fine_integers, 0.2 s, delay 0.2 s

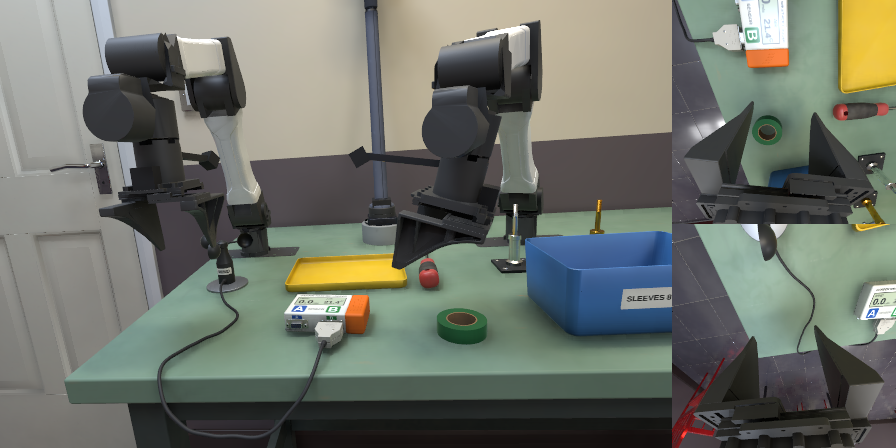R 395 -296 123, 5 1 -100, -2 100 1, 75. L 416 21 98, -6 -24 -97, -94 35 -3, 75. Camera 945 -21 264, -97 -9 -22, -8 99 -7
39529,-29572,12321,-354,30961,162,7500,41635,2133,9787,16747,-24272,2443,7500

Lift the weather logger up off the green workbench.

39527,-29573,12321,-353,30961,162,7500,42737,-2768,6440,19076,-22001,2914,7500
